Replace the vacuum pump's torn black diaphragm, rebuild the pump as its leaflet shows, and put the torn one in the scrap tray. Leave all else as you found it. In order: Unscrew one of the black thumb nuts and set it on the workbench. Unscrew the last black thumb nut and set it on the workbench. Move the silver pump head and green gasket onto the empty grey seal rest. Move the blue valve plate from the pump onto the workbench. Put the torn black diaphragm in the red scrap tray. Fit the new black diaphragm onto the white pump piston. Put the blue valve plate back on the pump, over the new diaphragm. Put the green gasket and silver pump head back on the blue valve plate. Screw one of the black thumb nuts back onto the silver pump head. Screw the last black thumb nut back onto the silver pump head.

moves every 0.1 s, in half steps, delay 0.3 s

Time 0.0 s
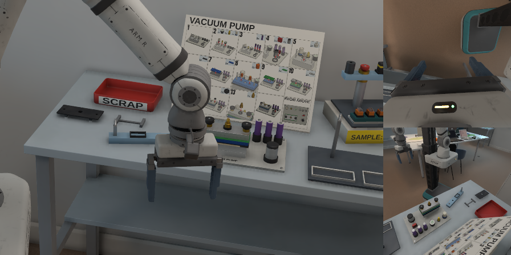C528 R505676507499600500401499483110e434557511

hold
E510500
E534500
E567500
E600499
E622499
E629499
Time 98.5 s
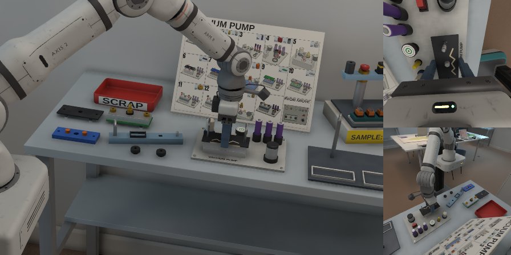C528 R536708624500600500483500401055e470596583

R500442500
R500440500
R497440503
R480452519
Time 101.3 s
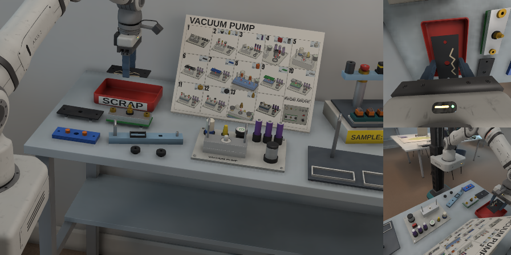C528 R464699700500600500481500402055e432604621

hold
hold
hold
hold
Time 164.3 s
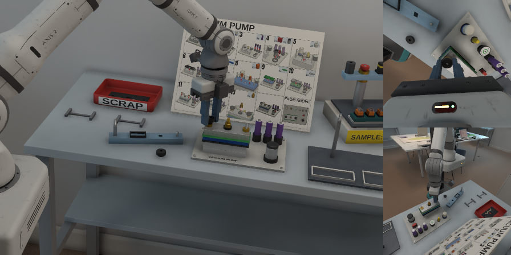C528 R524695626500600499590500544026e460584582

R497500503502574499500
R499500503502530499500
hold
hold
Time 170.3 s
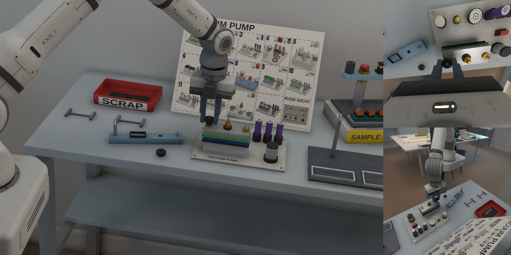C528 R523695626500600500593500463024e460584582

R498500501502498499515
R498500501500488500511
R498500501500446500500
R501500502500404500500
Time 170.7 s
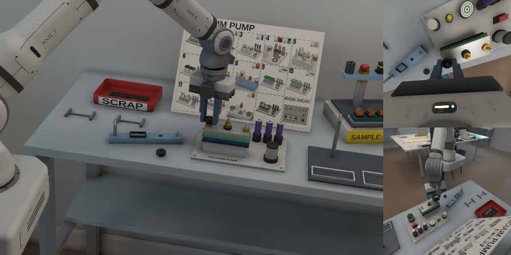C528 R523695626500600500591500458024e460584582

R500500500500382500500
R500500500500378500500
R500500500500378500500
R500498500499378498500
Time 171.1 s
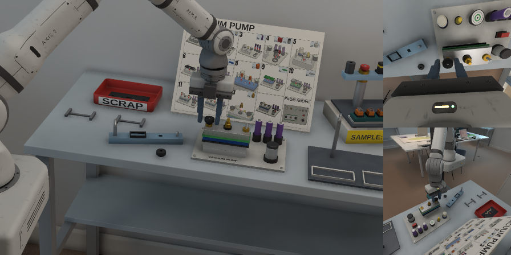C528 R523695626500600500600500503035e460584582

R500498500499378498500
R500500500500378500500
R502500499498378501500
R502500499498378501500
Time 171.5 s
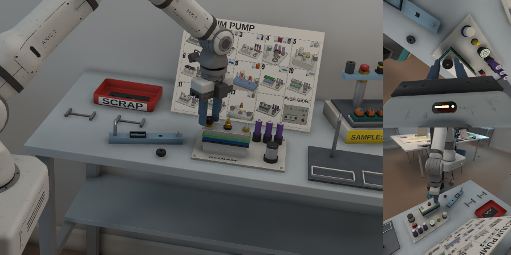C528 R523695626500600500560500580035e460583582

R498500501499378498500
R499500498500378500500
R499498498500378500500
R500500500499378498500
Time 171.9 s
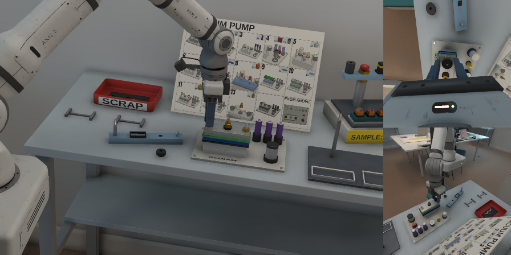C528 R523695626500600500476500597035e460584582

R500500500499378498500
R500500500497378499500
R500500500497378499500
R500500500498378501500
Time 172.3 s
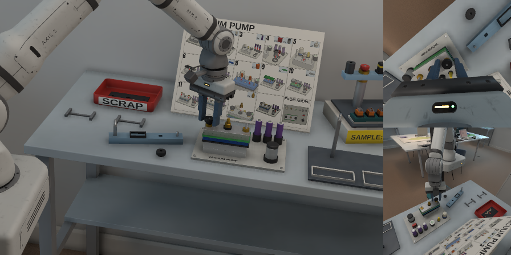C528 R523696626500600500410500543035e460583581

R500498500500378500500
R500500500500378500500
R500500500499378498500
R500500500499378498500
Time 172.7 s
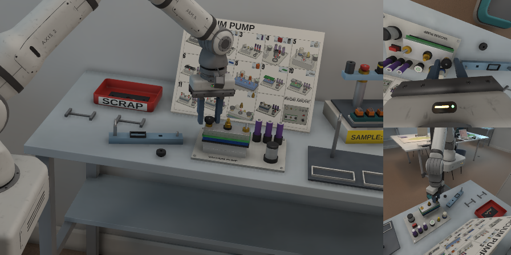C528 R523695626500600500410500457035e460584582

R500498500499382498500
R500498500500392500484
R500500500500430500500
R500500500500480500500
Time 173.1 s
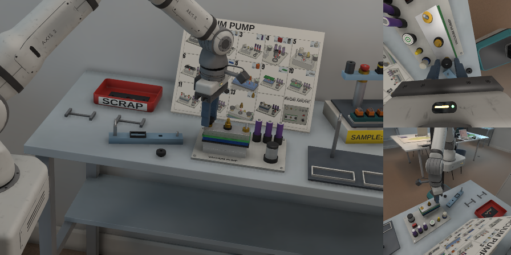C528 R523696626500600500476500403035e460584582

R500500500500542500500
R500500500500592500500
R500500500500618500500
R499500498501624502490
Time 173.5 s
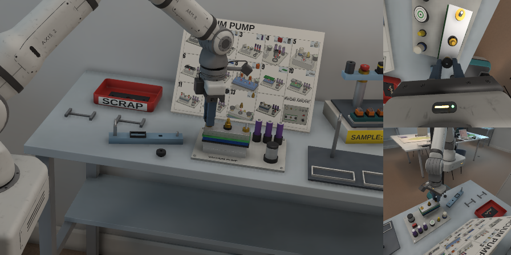C528 R523695626500600500512500401026e460584582

R499500498503622501500
R499500498502622499500
R499500498500622500500
R498500496500622500500
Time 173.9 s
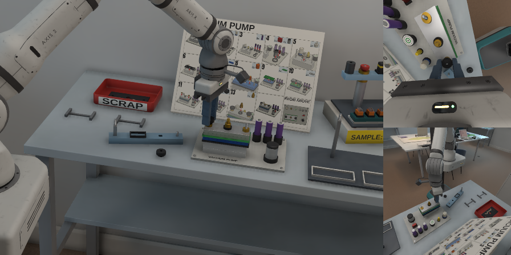C528 R523695626500600500434500425025e460584582

R498500496501622502500
R497500497503622501500
R497500497503624501500
R497500497501624502500
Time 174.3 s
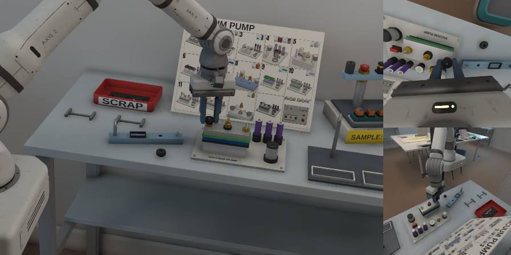C528 R523695627500600500400500503025e460584582

R497500497501622502500
R495500498502622504500
R495500498503622503500
R495502498503622501500
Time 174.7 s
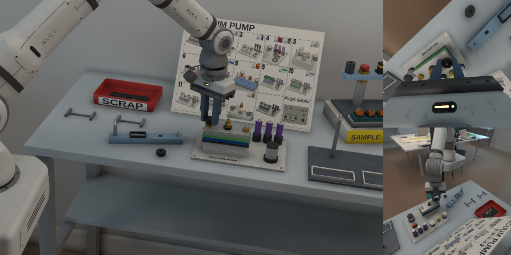C528 R524695626501600500440501580025e460584582

R495502498503622501500
R496502500503622501500
R496502500503622501500
R496502500503622501500
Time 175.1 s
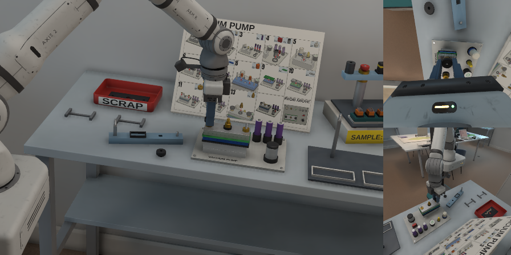C528 R524695626501600499523500597025e460584582

R496502502503622501500
R496502502503622501500
R496502502503622501500
R496502502502614499500
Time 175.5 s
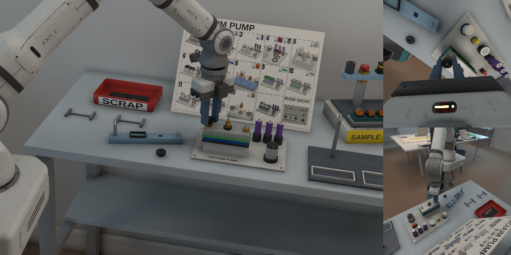C528 R524695626500600499590500543025e460584582

R498502501502574499500
hold
hold
R498502501500500500500
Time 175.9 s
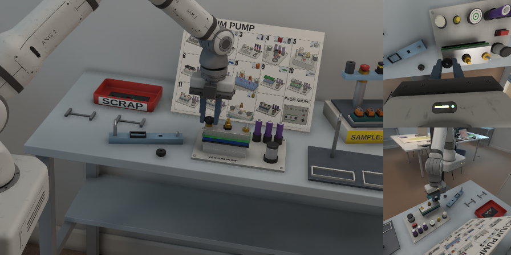C528 R523696626500600500593500463025e460584582

hold
hold
R498502501500500500514
R498502501500500500510
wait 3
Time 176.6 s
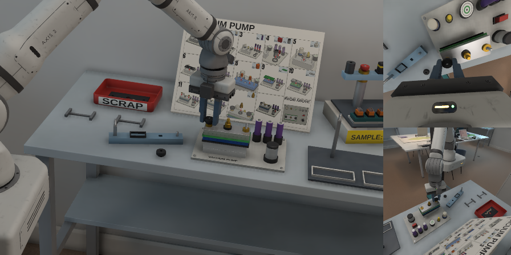C528 R523696626500600500591500458025e460584582

R500498500
R500498500500492500500
R500498500500454500500
R500500500500412500500
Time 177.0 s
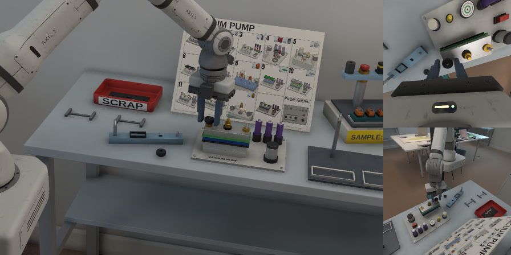C528 R523696626500600500591500458035e460584582

R500500500500390500500
R500500500498386501500
R500500500497384499500
R500500500499384498500
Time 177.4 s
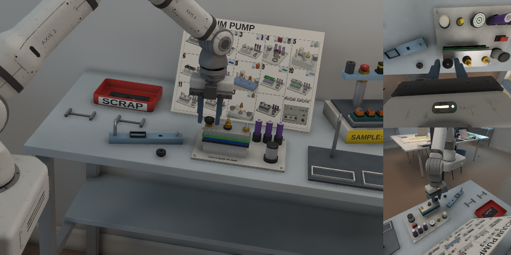C528 R523696626500600500600500509035e460584581

R500500500500386500500
R500500500498386501500
R500500500498386501500
R500498500500386500500
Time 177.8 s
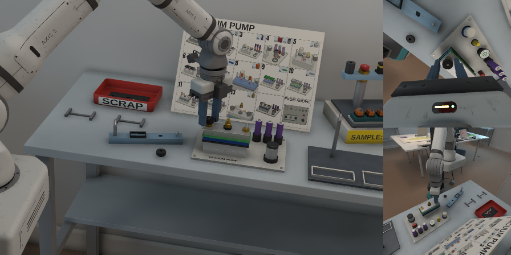C528 R523696626500600500560500580035e460584582

R501498497500386500500
R500500500499384498500
R500500500499384498500
R500500500497386499500
